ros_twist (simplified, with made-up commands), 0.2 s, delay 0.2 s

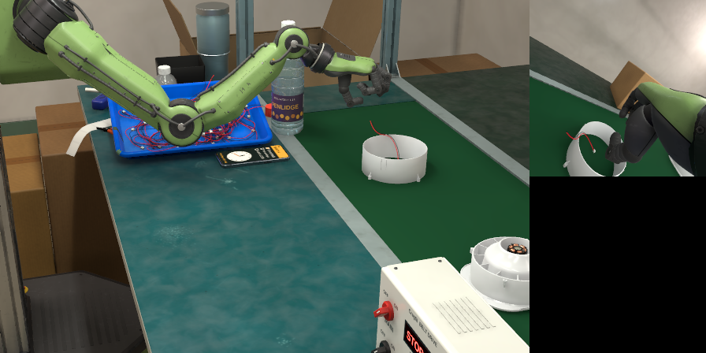R 727 -321 148, 38 -12 -92, 87 -29 40, 17, tips 17 24 106, 17 70 108, 6 44 74, -10 40 66. Camera 25 -1896 781, 25 87 -43, 96 -28 0

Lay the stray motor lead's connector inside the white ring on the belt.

finished: true
